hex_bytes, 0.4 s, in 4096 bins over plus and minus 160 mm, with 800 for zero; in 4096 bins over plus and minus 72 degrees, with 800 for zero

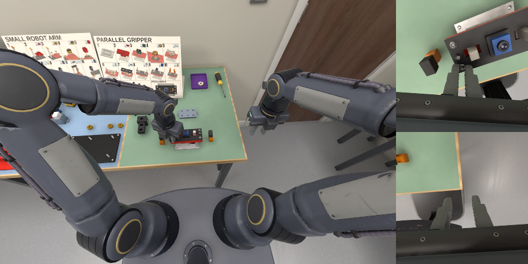R 221 499 313, 0 100 0, 100 0 7, 32. L -114 595 334, 0 100 0, 93 0 -36, 9. Base. Head -4 58. Camera 671, 0 85 53, 100 0 0

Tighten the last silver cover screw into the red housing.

800800800800800800B648047D08017FC802B87FFF800800800800800
